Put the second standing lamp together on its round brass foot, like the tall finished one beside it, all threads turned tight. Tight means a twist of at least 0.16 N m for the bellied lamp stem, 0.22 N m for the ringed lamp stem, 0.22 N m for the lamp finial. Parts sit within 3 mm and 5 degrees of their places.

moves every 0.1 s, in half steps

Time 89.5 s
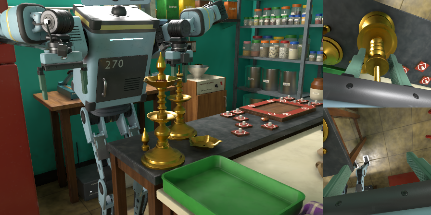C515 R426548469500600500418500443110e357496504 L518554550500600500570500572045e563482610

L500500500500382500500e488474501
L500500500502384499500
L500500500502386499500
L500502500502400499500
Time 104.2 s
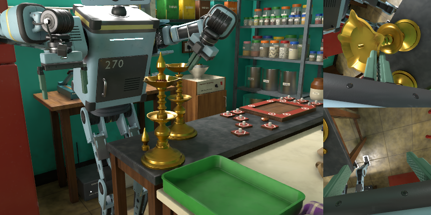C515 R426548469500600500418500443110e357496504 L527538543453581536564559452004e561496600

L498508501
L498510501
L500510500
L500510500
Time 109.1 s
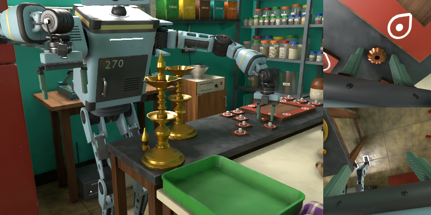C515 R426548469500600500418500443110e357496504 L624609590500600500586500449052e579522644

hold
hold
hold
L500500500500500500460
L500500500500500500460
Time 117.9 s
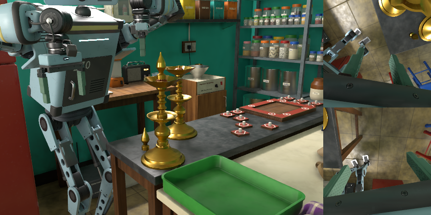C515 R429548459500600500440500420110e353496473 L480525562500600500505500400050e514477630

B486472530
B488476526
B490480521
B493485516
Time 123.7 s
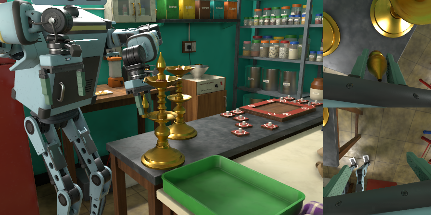C515 R430548457500600500447500415110e353496463 L486572514519597483433500425032e487507597

L513392535502490499500
L519394540501490502500
L525396546501490502500
L532402548500490500500
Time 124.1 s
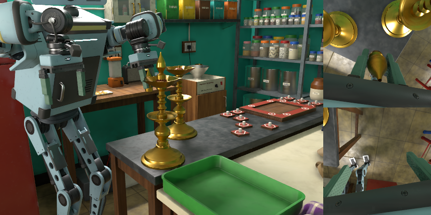C515 R430548457500600500447500415110e353496463 L490549523519597485439500421032e491494606

L540406552500490500500
L550414555500492500500
L558422560502492499500e512456555
L567434563503490500500
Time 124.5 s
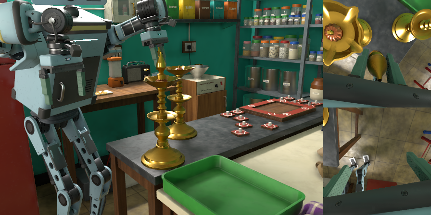C515 R430548457500600500447500415110e353496463 L502531536521597486444500417032e495484618

L574446562500492500500
L572470556500494500500
L567488548500494500500
L549510534
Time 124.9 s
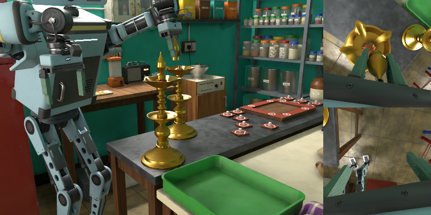C515 R430548457500600500447500415110e353496463 L517526547521597487449499414032e499482629

L530520521
L513514508
L504504502
hold
hold
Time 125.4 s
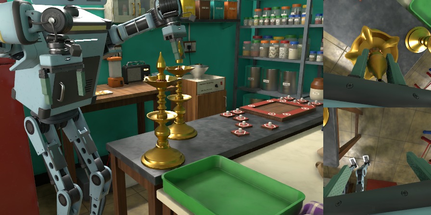C515 R430548457500600500447500415110e353496463 L520529549521597487449500414032e500484632

hold
L498502501
L498506504
L499510506
L500510503
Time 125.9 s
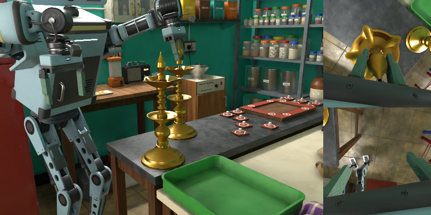C515 R430548457500600500447500415110e353496463 L520530550521597487449500414032e501485633

L500510500
L499510498
L500510500
L500510500
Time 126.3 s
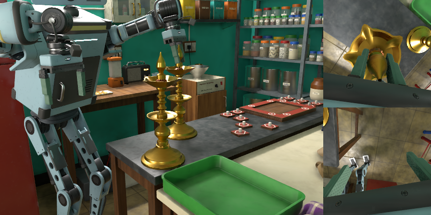C515 R430548457500600500447500415110e353496463 L520533549521597487449500414032e501486633

L500508500
hold
hold
L500500500
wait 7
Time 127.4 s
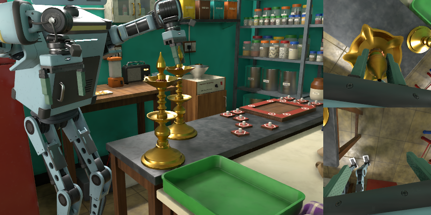C515 R430548457500600500447500415110e353496463 L520533550521597487449500414032e501487633

L500500500500500500525
hold
hold
hold
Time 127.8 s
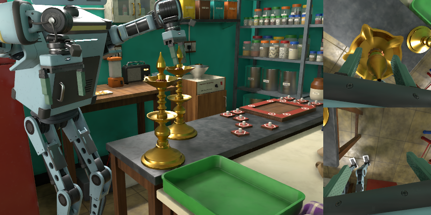C515 R430548457500600500447500415110e353496463 L520533550521597487449500414057e501487633

hold
L497488502
L494472505500496500500
L494472505501472502500
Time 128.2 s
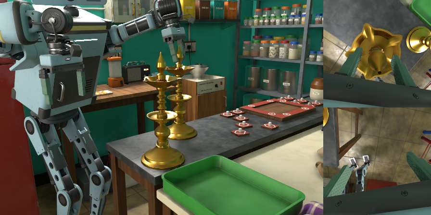C515 R430548457500600500447500415110e353496463 L519529550521597488452500412057e501485633

L496482505502442503500
L498490504502418503500
L501490504500406503500
L501492504500402503500
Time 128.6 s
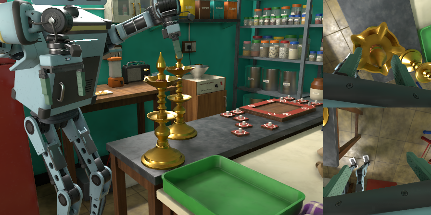C515 R430548457500600500447500415110e353496463 L518527551521598502513500401057e498482627

L500494503501400504500
L498494501498400504500e482490461
L496494501497402502500
L496492501497402502500
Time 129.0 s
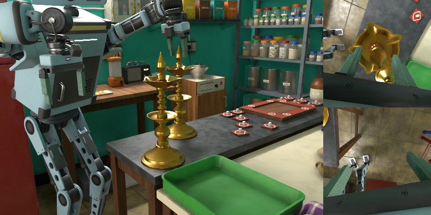C515 R430548457500600500447500415110e353496463 L518526552511598514577500437057e494480619

L497494500497402502500
L499494498496402501500
L499494498494400499500
L497494500494400499500
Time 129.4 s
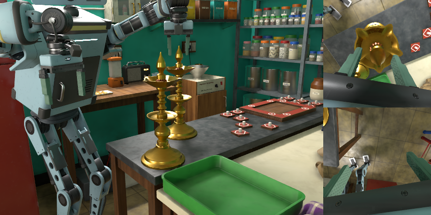C515 R430548457500600500447500415110e353496463 L517524551499599514600500507057e493481615

L499494498496402498500
L499494496496402498500
L499494496495400496500e502486513
L500494497496400495500
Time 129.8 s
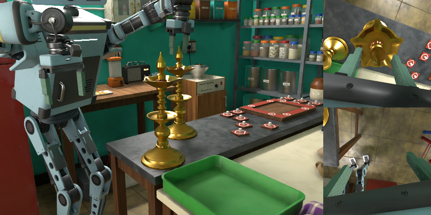C515 R430548457500600500447500415110e353496463 L517523551492599507568500573057e493480617

L499494498498402497500
L500496497499402496500
L503494498498400494500
L502494499501400494500
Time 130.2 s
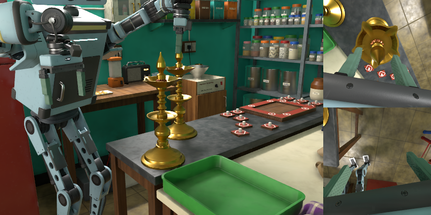C515 R430548457500600500447500415110e353496463 L517522550493600500500500600057e493477621

L503494500501400494500
L503492500501400494500
L501492502502400496500e487472507
L501494502505400496500
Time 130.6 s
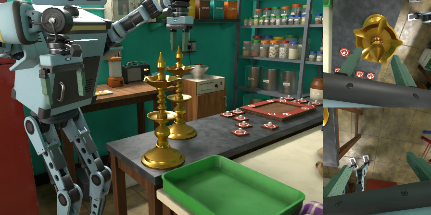C515 R430548457500600500447500415110e353496463 L518520550497600498432500573057e492472623

L501498502505402496500
L501502502505402496500
L500508503503402498500
L500508503502434499500
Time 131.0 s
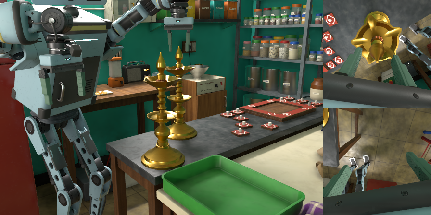C515 R430548457500600500447500415110e353496463 L518521551500600499401500511057e489469622

L501502502502474499500
hold
hold
L499528498500500500489
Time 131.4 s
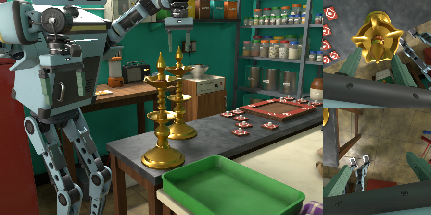C515 R430548457500600500447500415110e353496463 L518521551500600500400500505055e489468622

L499556498
L500560500
L500546500
L500526500
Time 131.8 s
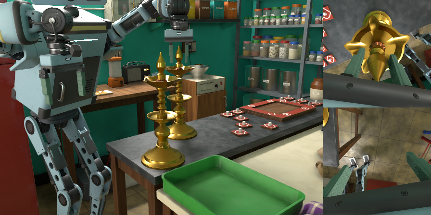C515 R430548457500600500447500415110e353496463 L518533550500600500400500505046e491472623

L500508500
hold
hold
L500502500501508502460
L500502500501520502460
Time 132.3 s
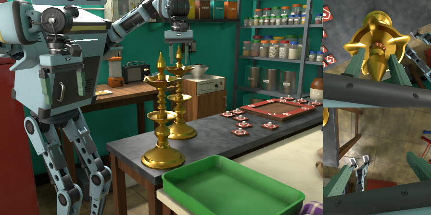C515 R430548457500600500447500415110e353496463 L518533550500600500400500508040e492473622

L500500500498558501460
L499500498498596501500
L497500500498614501500
L497500500498616501500e507510507
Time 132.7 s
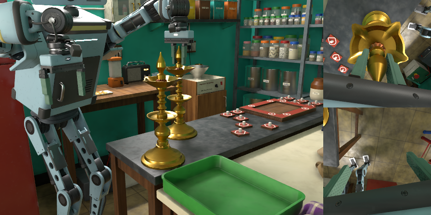C515 R430548457500600500447500415110e353496463 L518534550500600500423500564032e494476624

L497500500498618501500
L497500500498618501500
L497500500498616501500
L497500500500616500500
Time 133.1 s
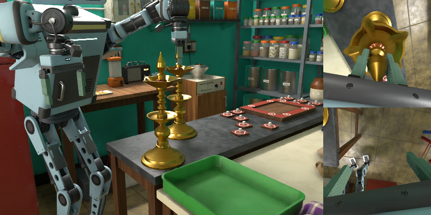C515 R430548457500600500447500415110e353495463 L518534550500600500500500600032e496479624

L497500500498618501500
L498498501500616503500
L497498500498616501500
L498498501498618501500
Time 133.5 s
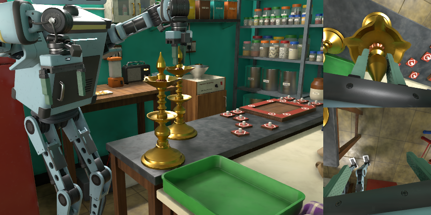C515 R430548457500600500447500415110e353495463 L518534551500600500578500563032e497483625

L498498501498618501500e504506502
L497498500500616503500
L497498500500616503500
L498498501500618503500
